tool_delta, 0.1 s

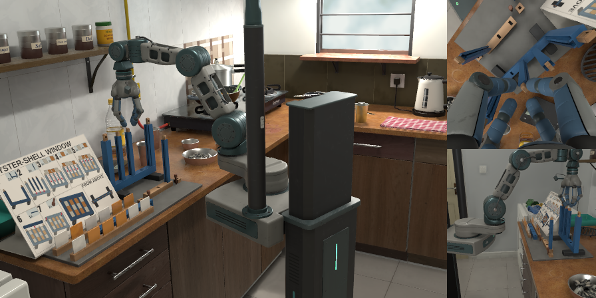R -374 450 1828, 0 100 0, -88 0 48, 28, tips 0 -24 157, 24 0 158, 0 24 157, -24 0 157. Base. Camera 1548, -1 30 95, 100 4 0

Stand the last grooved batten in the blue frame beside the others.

R481461506500500500499t500500500i500500500m500500500r500500500 B500500500
